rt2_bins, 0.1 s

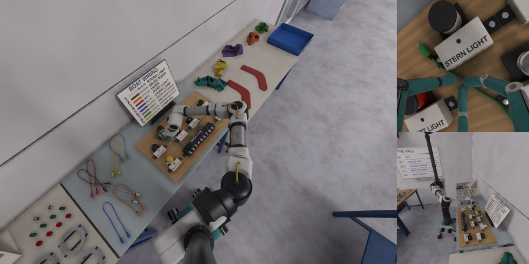R 575 -152 30, 25 23 -94, -70 -63 -34, 8, tips 0 -17 200, 6 3 200, -6 3 200. Base. Camera 33 -47 1099, 38 -27 -89, -59 -81 0

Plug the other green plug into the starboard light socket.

0 127 129 125 128 128 128 244 128 128 128 128 128 128 128 128 128 128 128 128
